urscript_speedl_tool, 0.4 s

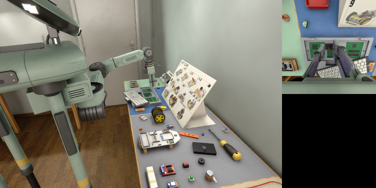R 62 468 1116, 11 99 1, 15 0 -99, 23. Base. Camera 555, -2 44 90, 100 5 0

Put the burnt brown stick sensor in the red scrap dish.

speedl(in_tool([0.216, -0.071, -0.014, -0.05, 0.40, 0.00]), a=5)
rq_move(225)
set_base([0.000, 0.000, 0.000])
